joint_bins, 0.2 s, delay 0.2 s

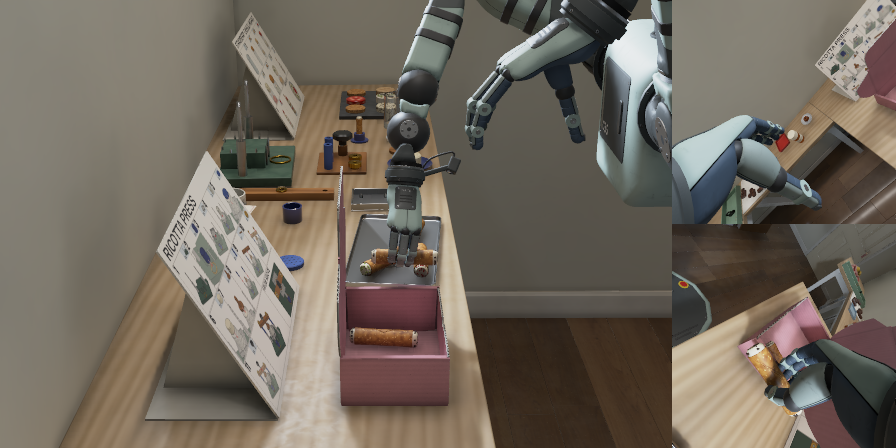R joints 121 18 31 112 10 -8 -95, 431 -75 972, 11 -19 -97, -1 98 -19, 19, tips 13 24 104, 17 55 105, 3 56 104, -10 53 102. L joints 166 1 -84 98 -78 -37 -11, 335 467 1348, 0 0 -100, -100 0 0, 81, tips 13 10 103, 18 -89 104, 3 -89 105, -11 -90 102. Torso joints 840. Base. Camera 491 1387 1638, 3 -92 -39, -100 -3 -2

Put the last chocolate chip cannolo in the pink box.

113 103 135 101 129 125 137 12 128 128 128 128 128 128 128 128 128 128 128 128 128 128 128 128 128 128 128 255 128 128 128 128 128 128 128 128 128 128 128 128 128 128 128 128
